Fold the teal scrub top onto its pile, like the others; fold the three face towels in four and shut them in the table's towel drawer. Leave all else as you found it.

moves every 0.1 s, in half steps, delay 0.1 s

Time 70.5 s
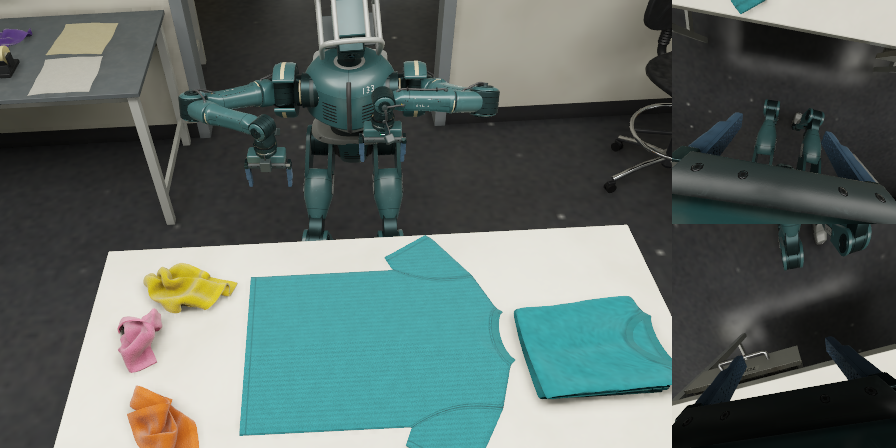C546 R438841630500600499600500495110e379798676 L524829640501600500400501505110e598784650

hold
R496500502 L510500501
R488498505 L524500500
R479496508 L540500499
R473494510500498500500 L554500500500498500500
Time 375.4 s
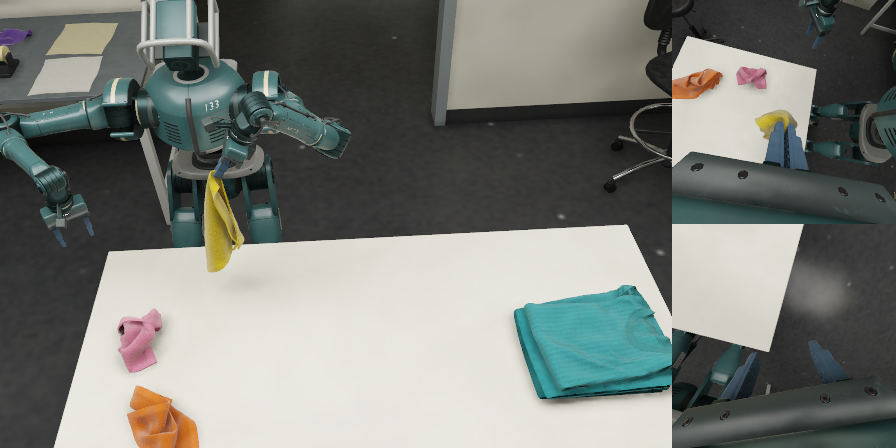C546 R308830567500600500414500449067e258777624 L419761551447585499498500600003e488767589

B500521500
B500524500
B500526500
B500529500
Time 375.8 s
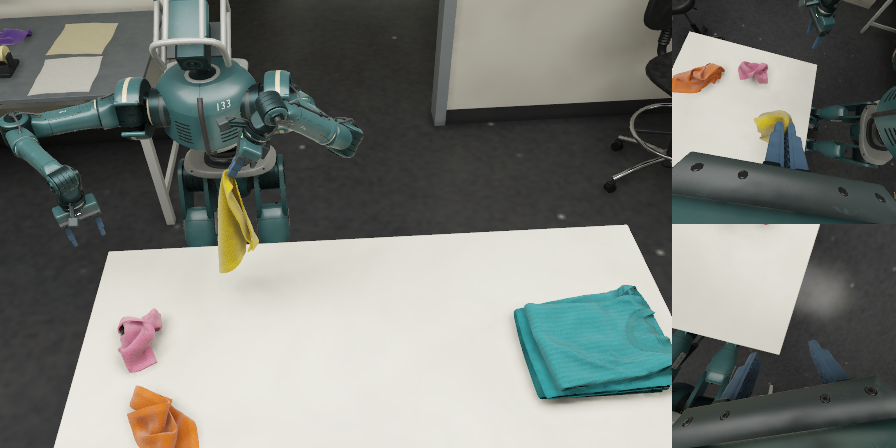C546 R316830567500600500414500449067e267777625 L428761551447585499498500600003e497767589

B500530500
B500532500
B500534501
B500536501
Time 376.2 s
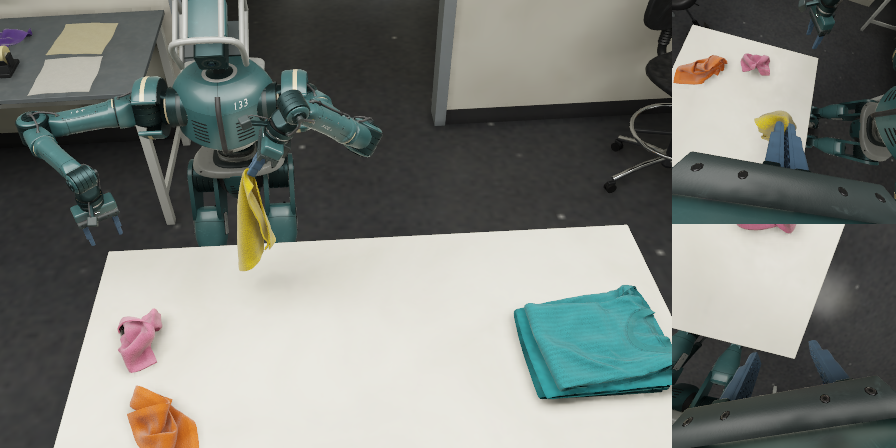C546 R329830568500600500414500449067e280777625 L441761552447585499498500600003e509767589

B500538500
B500539500
B500539500
B500540500
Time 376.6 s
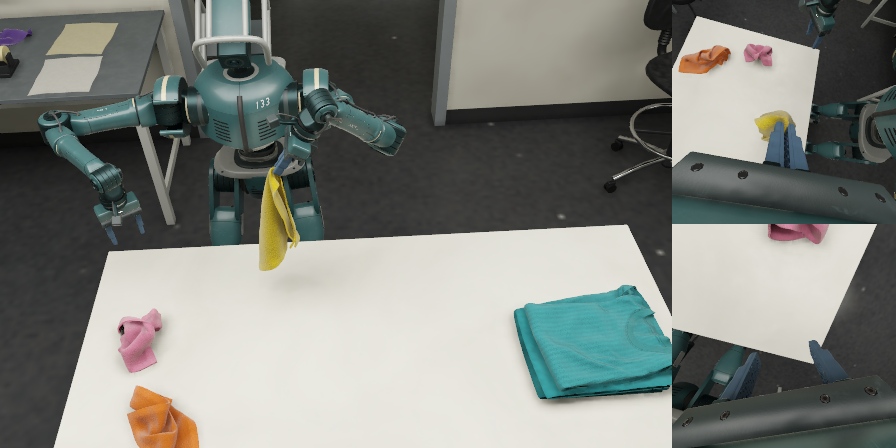C546 R345830568500600500414500449067e295777625 L457761552447585499497500600003e525767590

B500541500
B500541500
B500541500
B500540500
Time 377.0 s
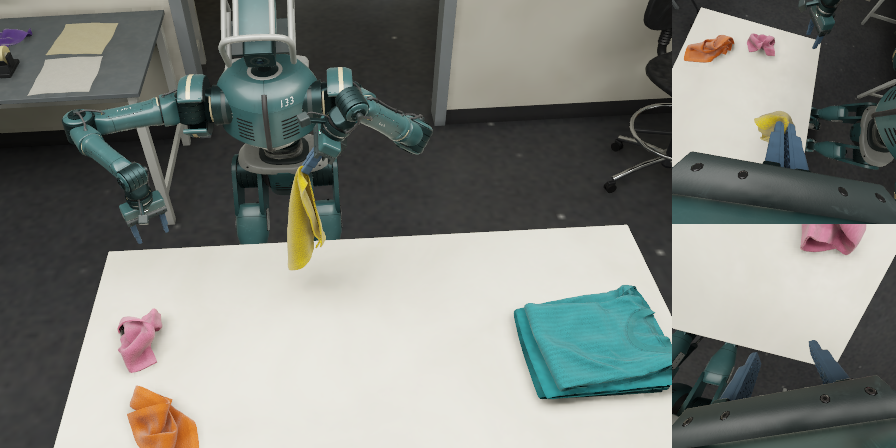C546 R362830568500600500414500449067e312777625 L474761552447585499497500600003e542767590

B500540500
B500539501
B500539501
B500537500
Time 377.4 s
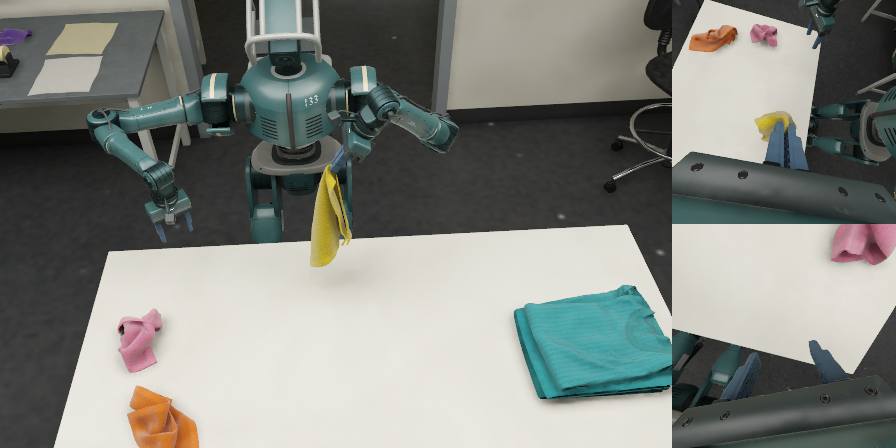C546 R379830569500600500414500449067e329777625 L491761553447585499497500600003e559767591

B500536500
B500534500
B500533500
B500531500
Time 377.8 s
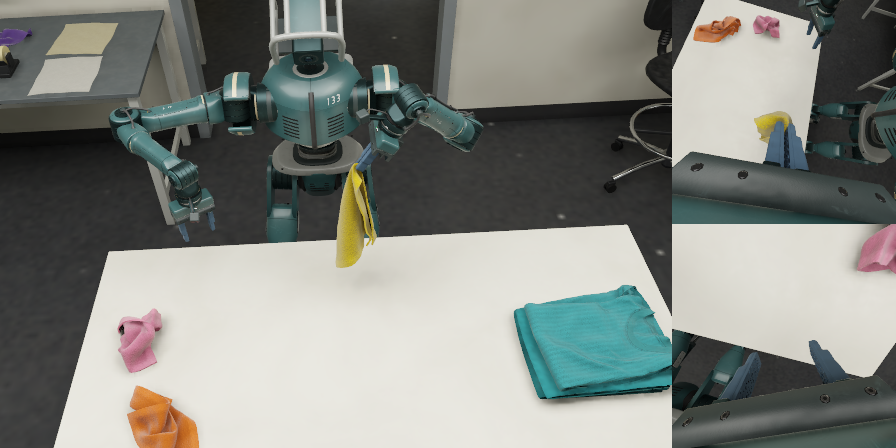C546 R394830569500600500414500449067e345777626 L506761553447585499497500600003e574767591

B500528500
B500526500
B500523500
B500521500
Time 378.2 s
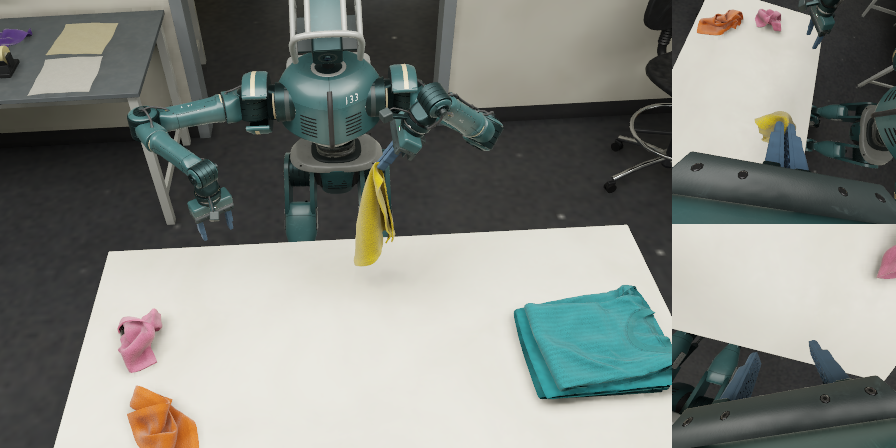C546 R407830569500600500414500449067e357777626 L518761553447585499497500600003e587767591

B500518500
B500515500
B500512500
B500509500
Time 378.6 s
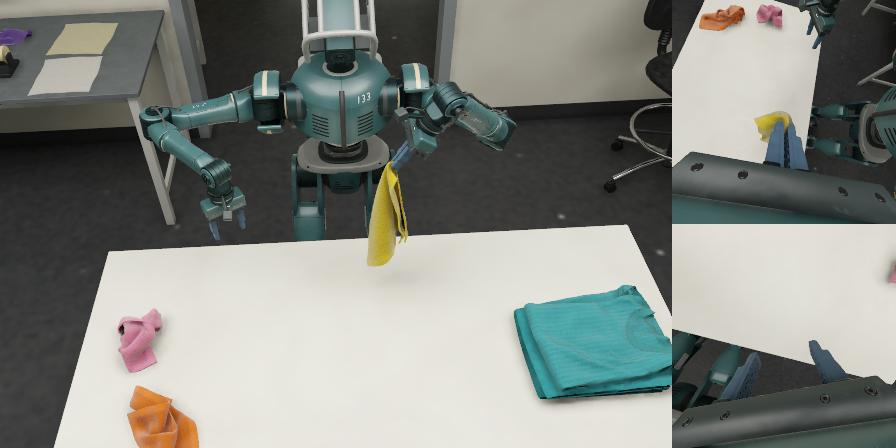C546 R415830569500600500414500449067e365777626 L526761554447585499497500600003e594767592

B500506500
hold
hold
hold
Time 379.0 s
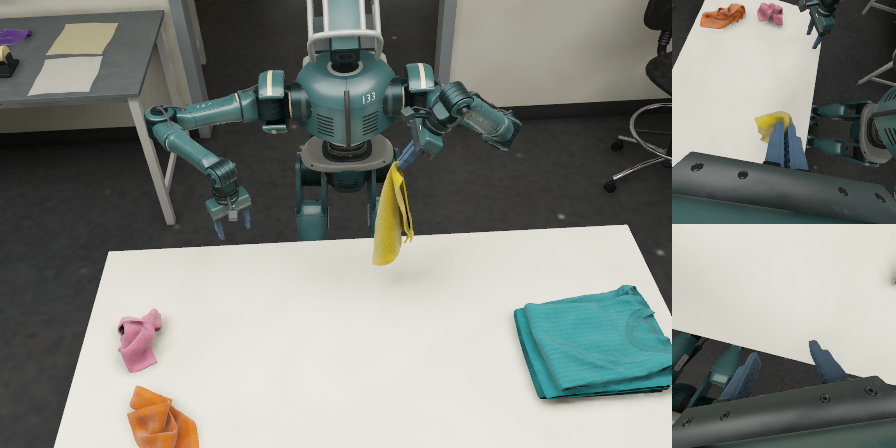C546 R417830569500600500414500449067e367777626 L529761554447585499497500600003e597767592

hold
hold
hold
hold
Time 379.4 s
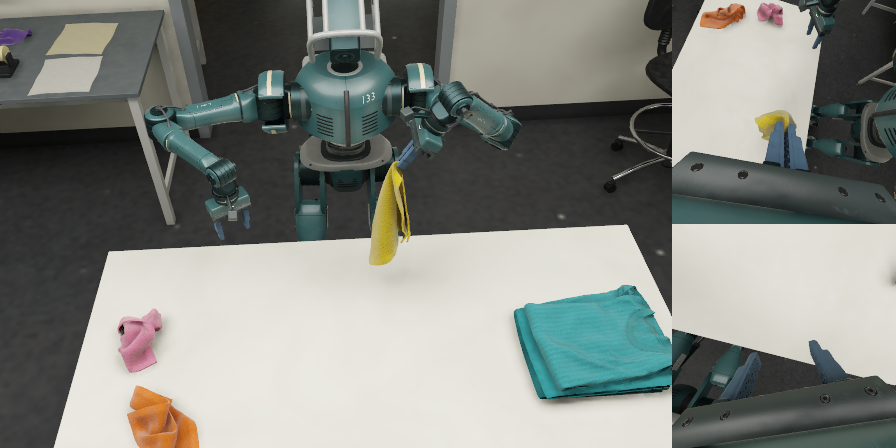C546 R417830569500600500414500449067e367777626 L529761554447585499497500600003e597767592

hold
hold
hold
hold
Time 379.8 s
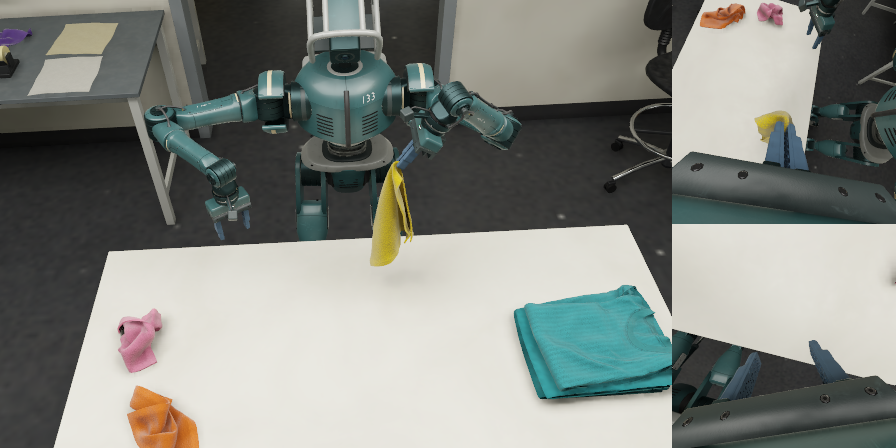C546 R417830569500600500414500449067e367777626 L529761554447585499497500600003e597767592

hold
hold
hold
hold
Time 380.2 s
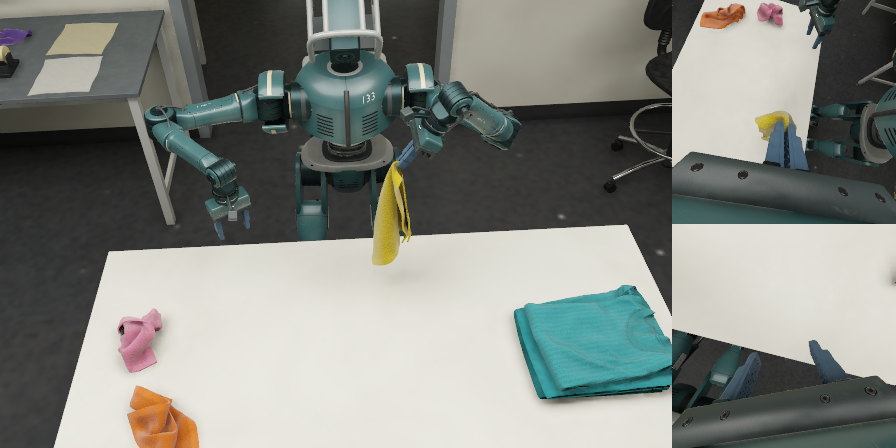C546 R417830569500600500414500449067e367777626 L529761554447585499497500600003e597767592

hold
hold
hold
hold
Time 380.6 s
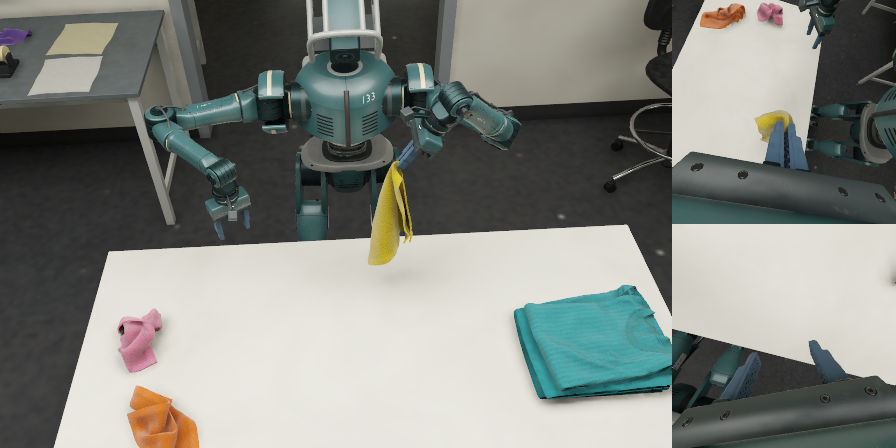C546 R417830569500600500414500449067e367777626 L529761554447585499497500600003e597767592

hold
hold
hold
hold
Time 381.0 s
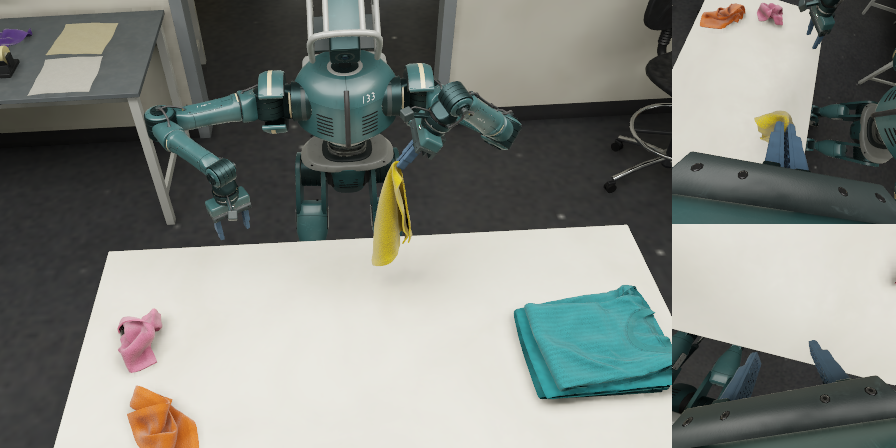C546 R417830569500600500414500449067e367777626 L529761554447585499497500600003e597767592

hold
hold
hold
hold
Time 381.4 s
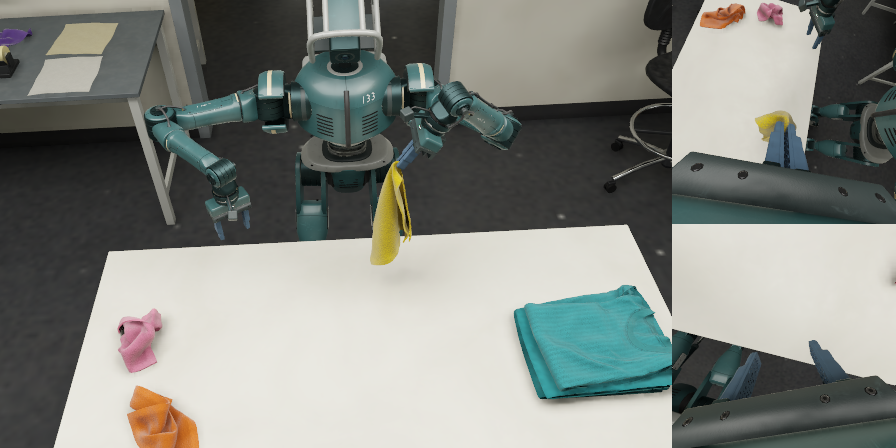C546 R417830569500600500414500449067e367777626 L529761554447585499497500600003e597767592

hold
hold
hold
hold
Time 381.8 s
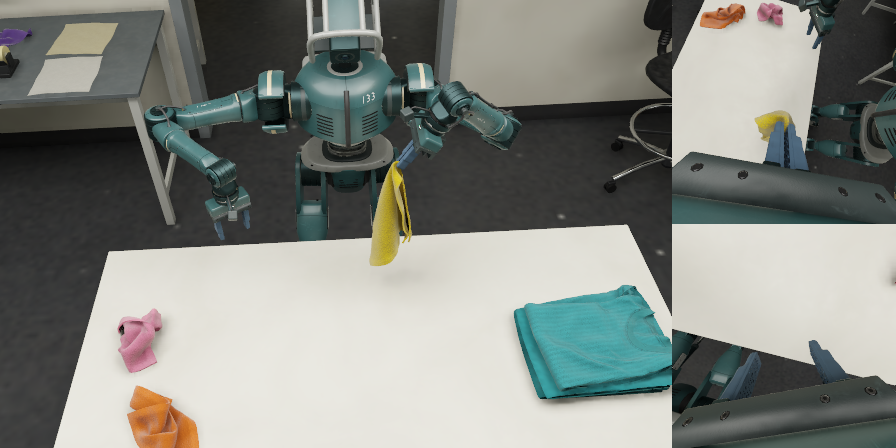C546 R417830569500600500414500449067e367777626 L529761554447585499497500600003e597767592

hold
hold
hold
hold
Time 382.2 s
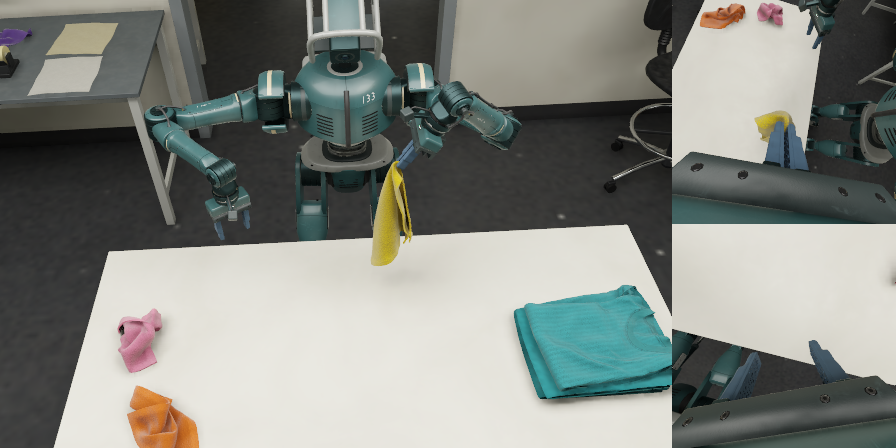C546 R417830569500600500414500449067e367777626 L529761554447585499497500600003e597767592

hold
hold
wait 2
R502500498500498498500 L498500500498504500500
R504500498498496494497 L498500502494506498500e504492504
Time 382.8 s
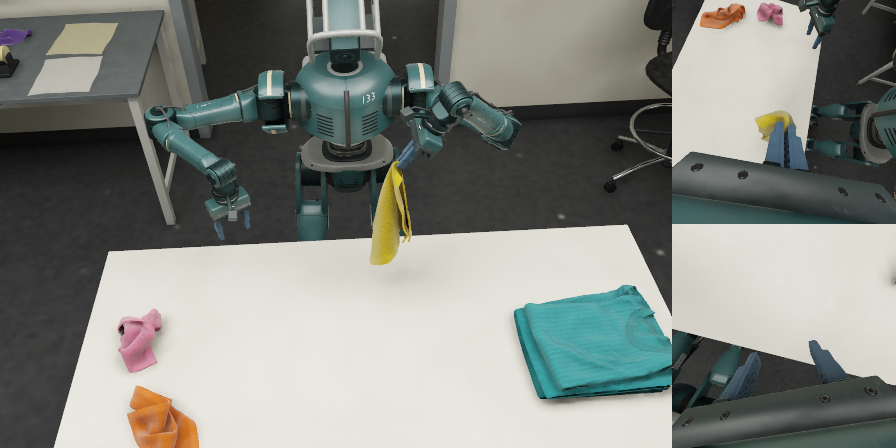C546 R417830569500600500414500448067e367777626 L529761554447585499497500600003e597767592

R506500498498494492500 L496500502492508498500
R506498498498492492500 L496500504490508498500
R506498494496490490500 L496500504488510498500
R508500494496490488500 L496500504486512498500
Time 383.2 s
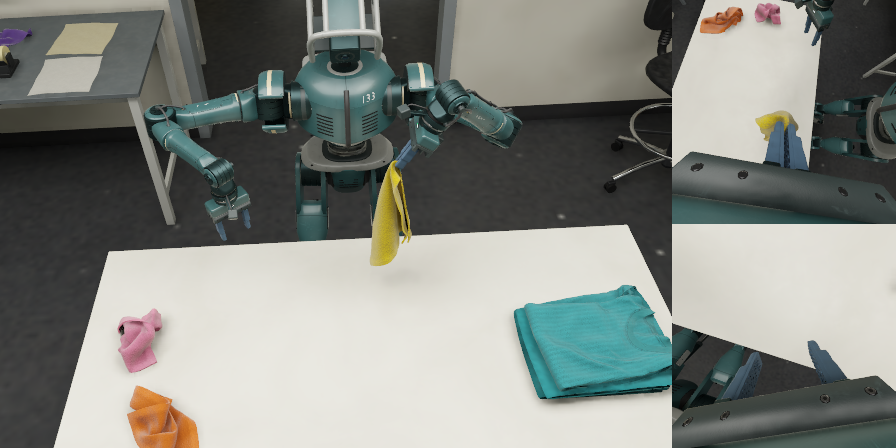C546 R418829569506600499417504444064e367777627 L528761554448586496503506600003e598766592

R508500496496490486500 L494500504484514498500
R510498494496488486497 L494502504484514496500
R510498494496486484500 L494502504482516496500
R512498494496486484500 L492502506480518496500
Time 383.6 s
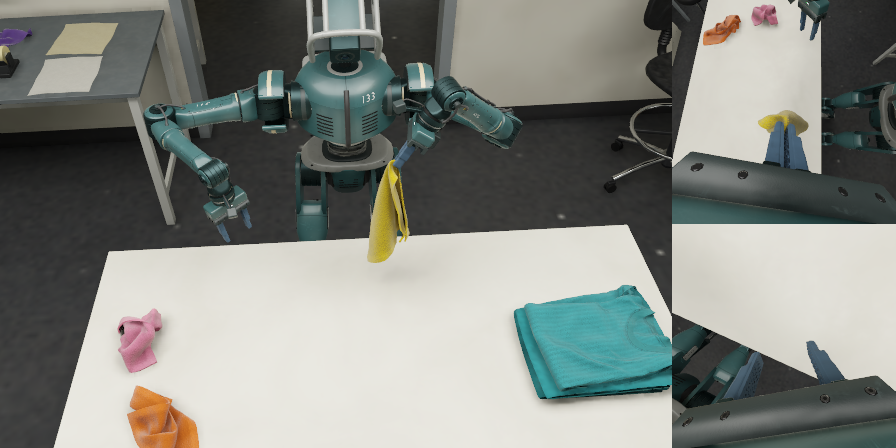C546 R420829568516599497423511437061e366778629 L527762555450586492513517598003e598766592

R512498494494486482500 L492502506478518495500
R514498492494484480500 L492500506478520493500
R514498492494484480500 L490500506478520493500
R514498494494484480497 L490500506478520495500
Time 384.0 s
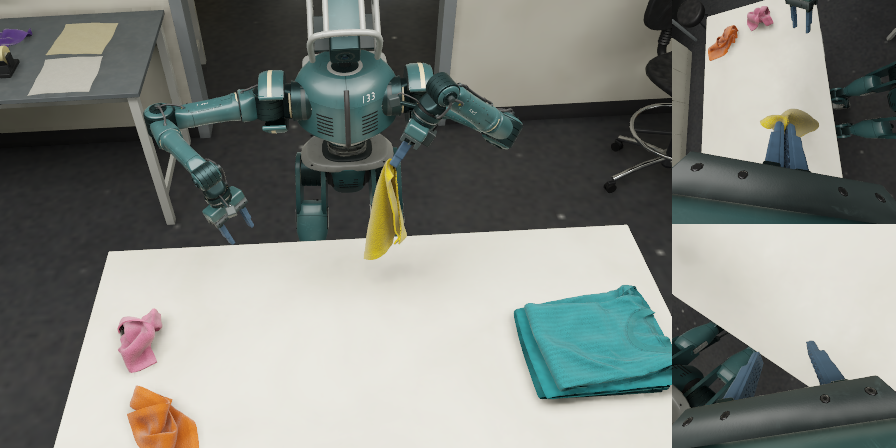C546 R423829566530595496433518428061e366779631 L525762556452586486527530591003e598767592

R512496494494484482500 L490502506478520495500
R512496494494482482496 L492500506478520495500
R512496492496482480500 L490500506478520493500
R514498494496484480500 L490500506478520493500
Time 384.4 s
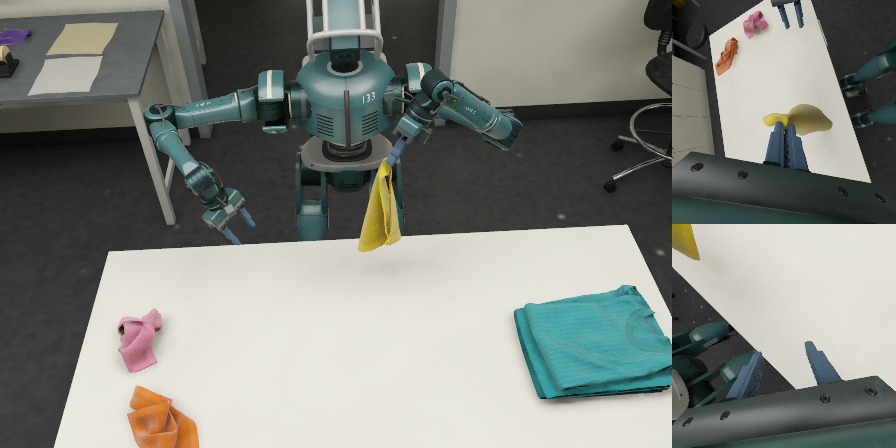C546 R426828565543590498445524420057e365779632 L523762557452585479541543581003e598767592

R514496494494484480500 L490500506478520495500e504496504
R514496494494484480500 L490500506478520495500
R520498494492486480500 L492500506478520493500
R528500497491488478497 L490502504480520492500
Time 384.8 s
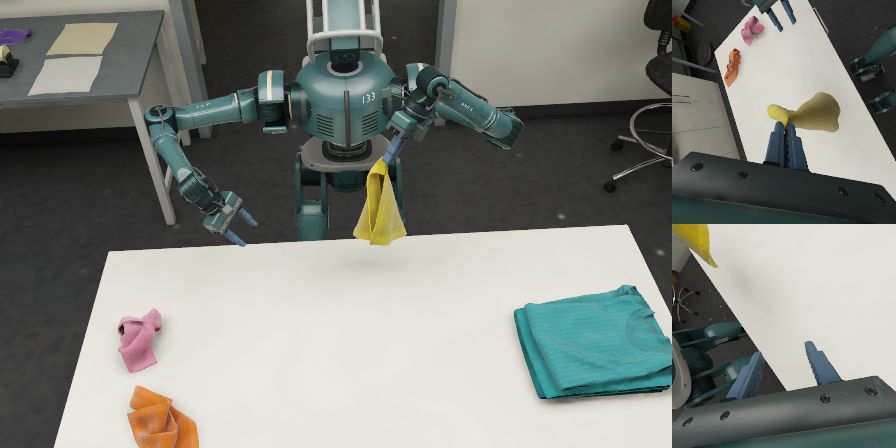C546 R429827564556583500459528413057e365780632 L521762559453584472554552566003e599767593

R534502497489490478500 L488502504482520488500
R536502497487492476500 L488502504482520486500
R538502497485492476500 L488502504482522486500
R538502497485492476500 L490502502482522488500
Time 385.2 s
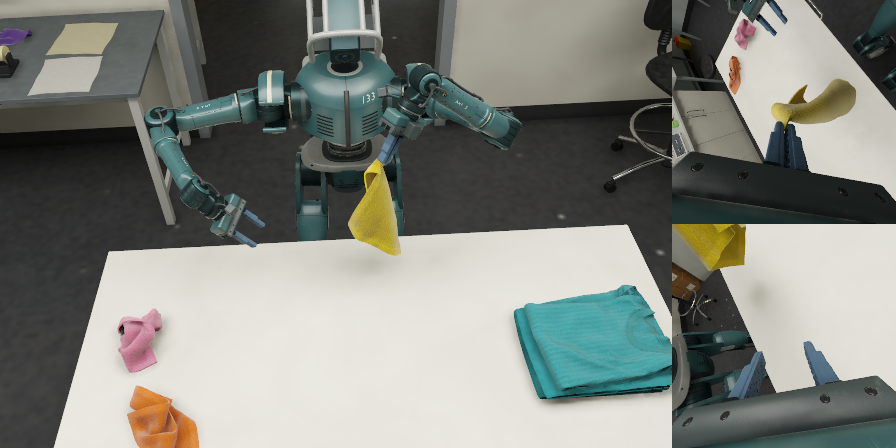C546 R436828563569572498470526408054e366782632 L519763559456584468567555550003e597767592

R538500497487490476500 L490502502484520488500
R538502497487490476497 L490502504484520488500
R536502497487492476500 L488500504482522486500
R536502499487492476500 L488500504482522486500
